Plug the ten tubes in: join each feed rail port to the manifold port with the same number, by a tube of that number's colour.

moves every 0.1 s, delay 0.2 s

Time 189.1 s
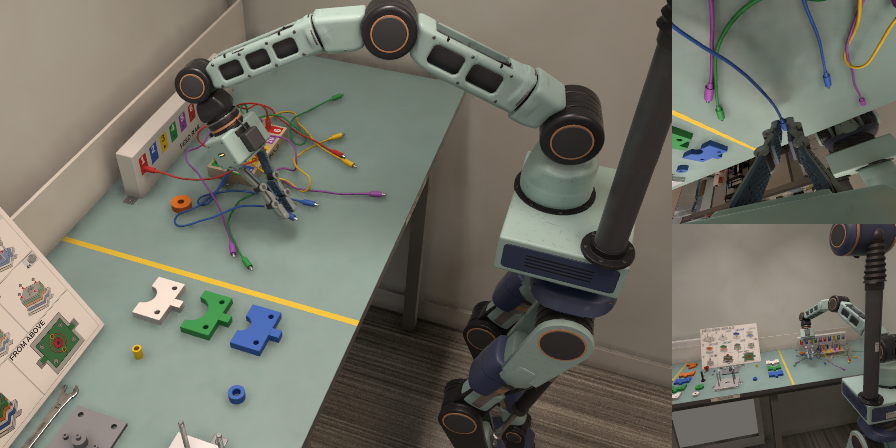C543 R471732513547584473561491578011e523648528

R481479514516533506500
R479480515515534506500
R478482517513534507500
R477484516511535508500
R477485517508536508500
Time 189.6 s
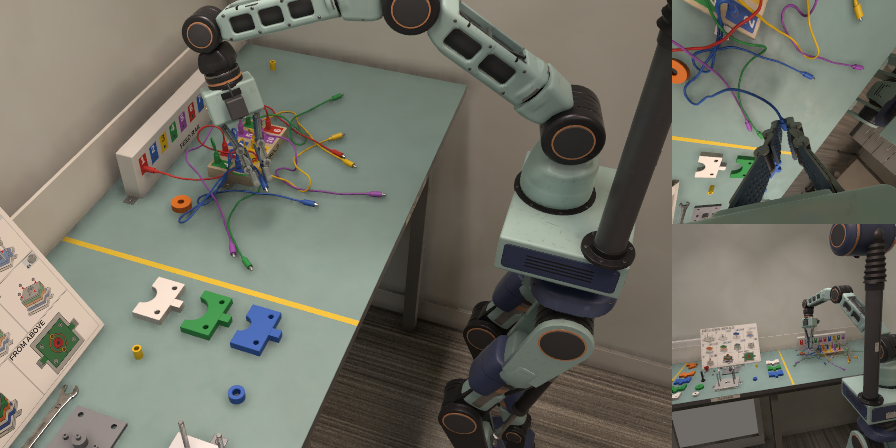C543 R460719520522595479596483523011e531635525

R477486518506536509500e512487499
R476490518505536509500e511488499
R476492519503536510500e509489497
R476495519501536510500
R476497520499536511500
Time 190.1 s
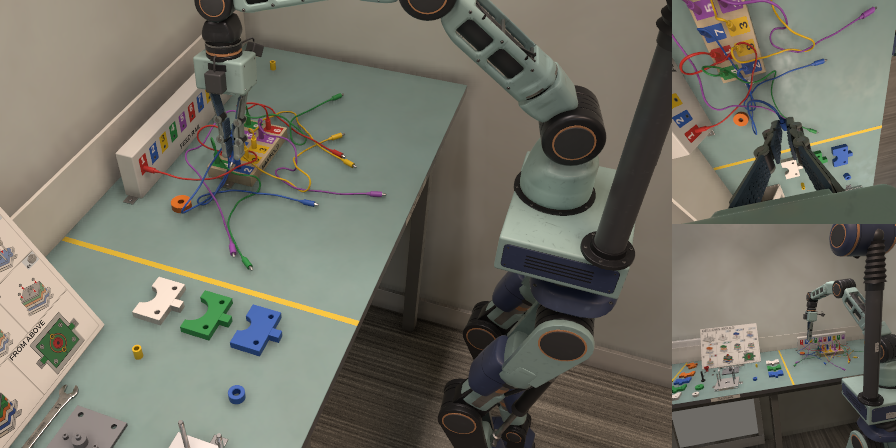C543 R447712530494599485589498455011e536629523

R476500520497536512500
R476503520495535512500
R476508519493534512500
R476512519491534513500
R479517517489533514500
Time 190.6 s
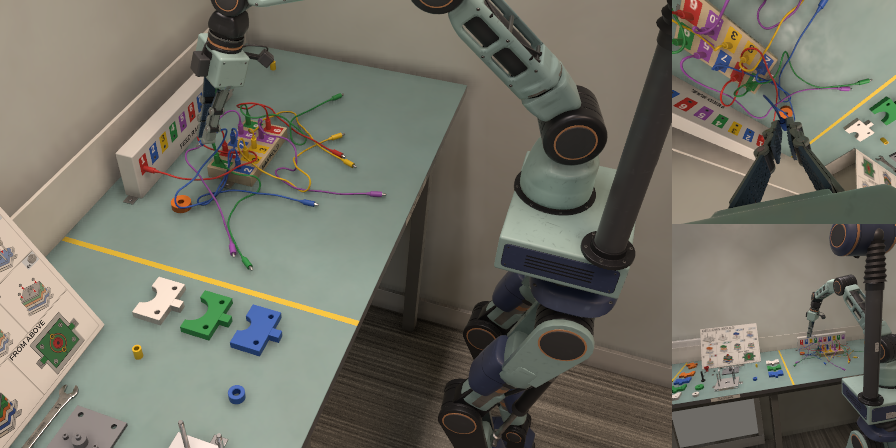C543 R435712539470595492547507412011e539627522

R481522515488533514500
R484529511486531514500
R487534506486528514500
R486535507489521511500
R483532507492512507500
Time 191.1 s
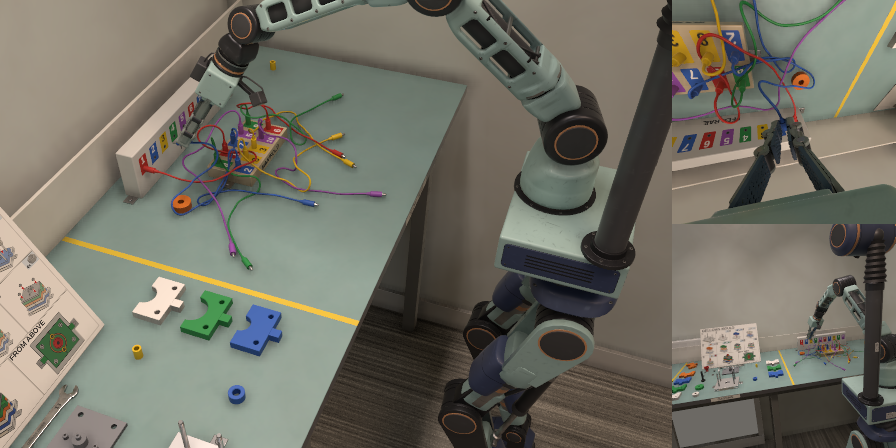C543 R422724548442582499481486403011e537628523

R482522507496506503500
R486509505
R492501501
hold
R500501500
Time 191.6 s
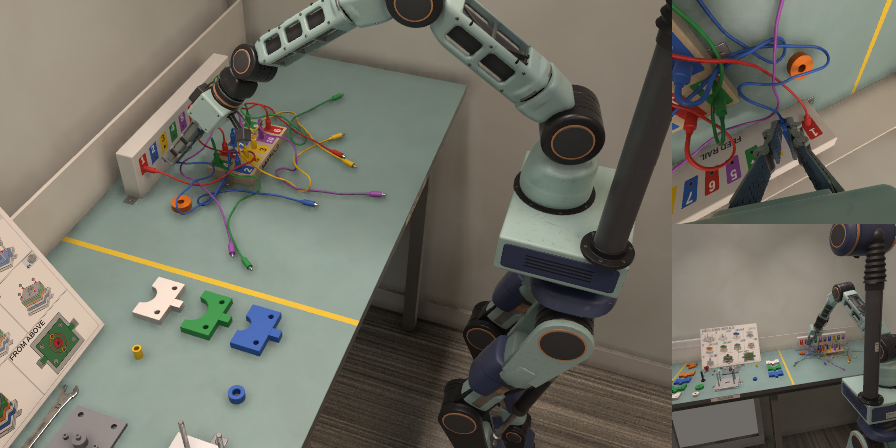C543 R414735551436576502466474410011e531636526

hold
hold
R497499500
R495499500
R495499500
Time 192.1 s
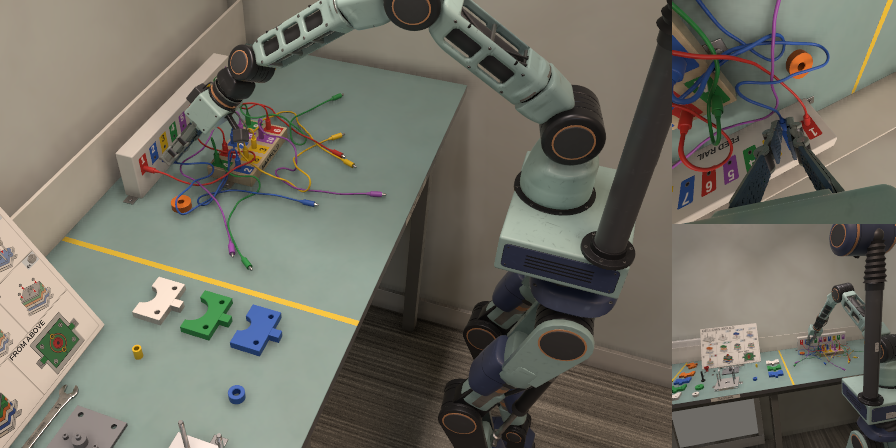C543 R413735551436576502466474409011e530636526

R496500501
R497500501
R497500501
R496499502500500501500
R495499503
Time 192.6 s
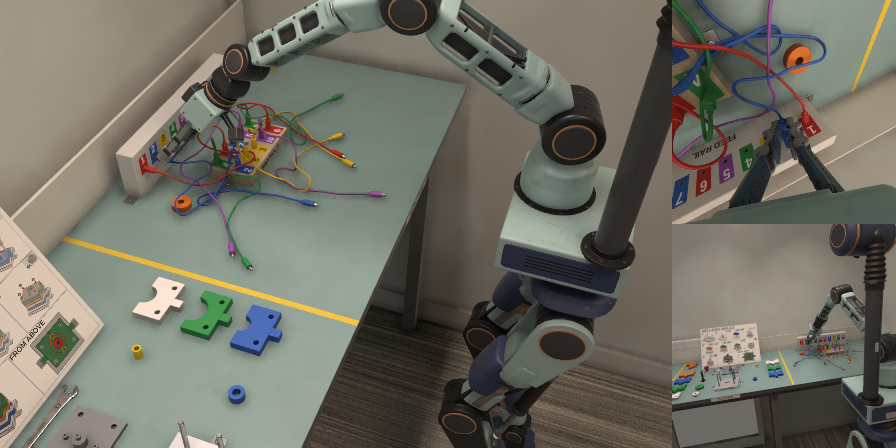C543 R412735551436577502466474409011e529638526

R495499503
R495499503501501502500
R495499503
hold
hold
